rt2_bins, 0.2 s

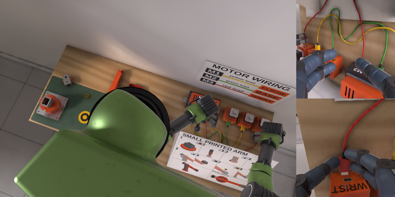R 526 -195 33, -4 13 -99, -41 90 13, 10, tips 0 -17 144, 12 7 146, -12 12 146. L 403 64 136, 18 -51 -84, -29 79 -54, 29, tips 0 24 146, 12 -22 147, -12 -22 146. Base. Camera 53 148 1285, 21 18 -96, 64 -77 -1

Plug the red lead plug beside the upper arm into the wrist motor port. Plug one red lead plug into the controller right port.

0 128 128 128 128 128 128 255 128 130 128 128 126 128 128 127 128 128 128 128 128 128 128 197 128 128 128 128 128 128 128 128 128 128 128 128
